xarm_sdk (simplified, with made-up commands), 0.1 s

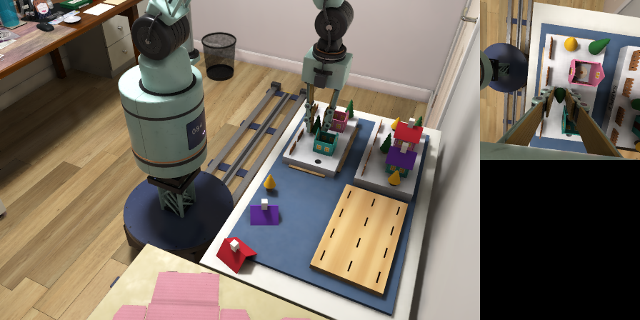R 565 24 867, -1 0 -100, 100 1 -1, 30. Camera 808 -1013 1629, -33 68 -66, 90 44 0
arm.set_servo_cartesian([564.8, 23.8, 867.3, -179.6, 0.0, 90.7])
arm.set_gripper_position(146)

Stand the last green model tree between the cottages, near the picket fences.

arm.set_servo_cartesian([564.8, 23.8, 866.3, -179.6, 0.0, 90.7])
arm.set_gripper_position(200)
